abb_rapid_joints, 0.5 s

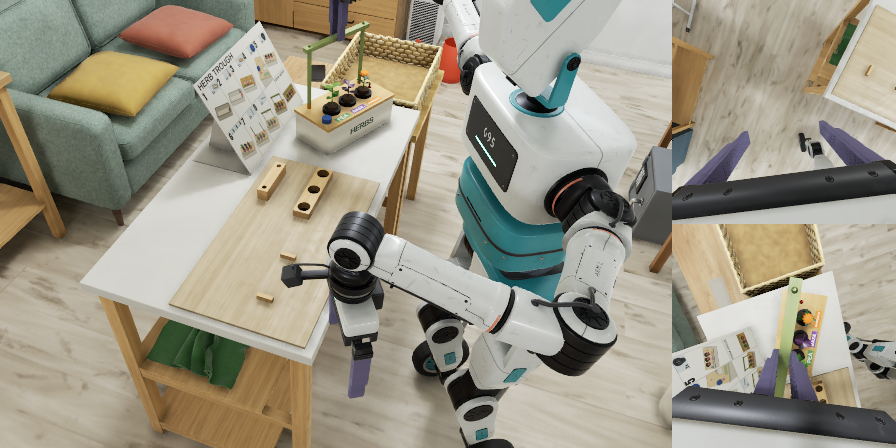R joints 13 108 -14 59 -75 98 -66, 284 -718 1104, 1 0 -100, -53 85 0, 19. L joints 106 52 -90 84 -81 103 -146, 504 327 1088, 0 0 -100, 0 -100 0, 128. Torso joints 394. Base. Camera 660 810 1874, -18 -69 -70, -98 22 4
T_ROB_R: MoveAbsJ [13.4,108.1,-14.2,59.5,-74.6,98.4,-65.9], vmax, fine, tool0;
T_ROB_R: g_MoveTo 18.8;
T_ROB_L: MoveAbsJ [106.0,51.5,-90.4,84.1,-81.2,103.1,-146.4], vmax, fine, tool0;
T_ROB_L: g_MoveTo 128.0;
Set_torso [393.9];
Set_base [0.0,0.0,0.0];

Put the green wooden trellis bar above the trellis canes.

T_ROB_R: MoveAbsJ [12.1,108.6,-12.7,58.7,-74.2,99.1,-66.2], vmax, fine, tool0;
T_ROB_R: g_MoveTo 39.8;
